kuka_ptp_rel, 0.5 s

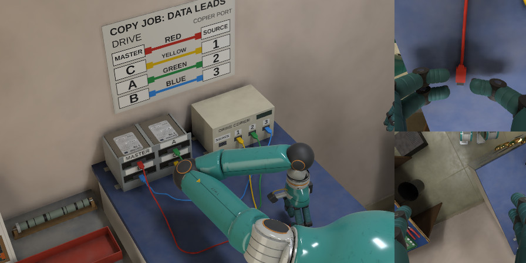R joints 162 73 -77 101 140 -115 -14, 334 -163 324, 0 0 -100, 0 100 0, 126, tips 0 -75 146, 12 74 147, -12 74 147. L joints 96 59 -42 144 105 -107 -59, 300 134 23, -1 0 -100, 97 25 -1, 22, tips 0 20 129, 12 -20 130, -12 -20 130. Torso joints 380. Base. Camera -852 406 1290, 78 -1 -63, -4 -100 -4

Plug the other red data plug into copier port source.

L: PTP_REL {A1 -6.19, A2 -5.25, A3 6.06, A4 0.00, A5 -1.91, A6 -6.77, A7 0.39}
L: GRIP(21.9)
L: SET_thumb({thumb_x 0.0, thumb_y 1.1, thumb_z 0.7})
L: SET_index({index_x 0.0, index_y 1.2, index_z 0.2})
L: SET_middle({middle_x 0.0, middle_y 1.2, middle_z 0.2})
